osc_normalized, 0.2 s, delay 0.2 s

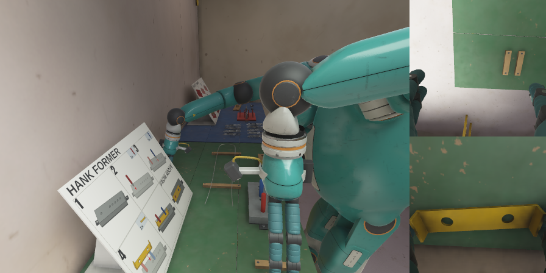R 650 -47 16, 26 5 -97, -16 99 0, 126, tips 0 -85 140, 12 84 141, -12 82 142. L 283 509 203, -1 0 -100, 0 -100 0, 126, tips 0 75 145, 12 -74 147, -12 -74 147. Base. Camera 343 857 494, 14 -93 -33, -99 -14 -3

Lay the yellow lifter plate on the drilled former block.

[0.000, 0.000, 0.000, 0.000, 0.000, 0.000, -1.00, 0.000, 0.000, 0.000, 0.000, 0.000, 0.000, 0.000, 0.000, 0.000, 0.000, 0.000, 0.000, 0.000, 0.000, 0.000, -1.00, 0.000, 0.000, 0.000, 0.000, 0.000, 0.000, 0.000, 0.000, 0.000, 0.000, 0.000, 0.000]
